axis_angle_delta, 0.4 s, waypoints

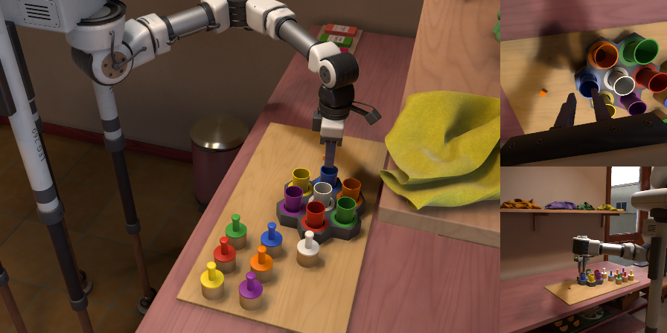R 749 70 113, 1 0 -100, 13 -99 0, 29. Base. Camera 895 -938 888, -25 74 -62, 95 32 0

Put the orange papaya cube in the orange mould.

position: -2.2 10.5 -3.7; rotation: 0.00 0.00 1.00 29.1
base: 0.0 0.0 0.0
